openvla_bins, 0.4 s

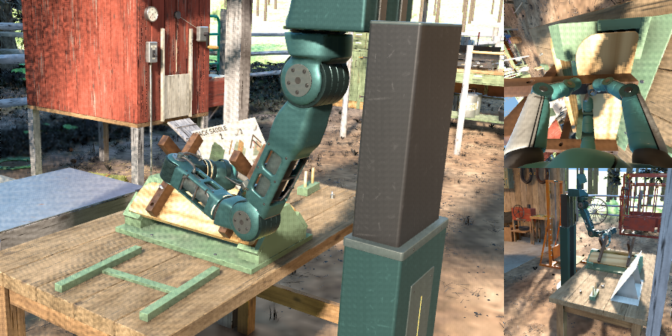R -44 90 1621, 37 56 74, -81 59 -4, 27, tips 0 -21 153, 15 9 152, -24 14 154. Base. Camera 641, 4 -97 -25

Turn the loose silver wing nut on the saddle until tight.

128 126 130 113 105 97 84 128 120 128 140 135 127 122 132 128 128 128 128
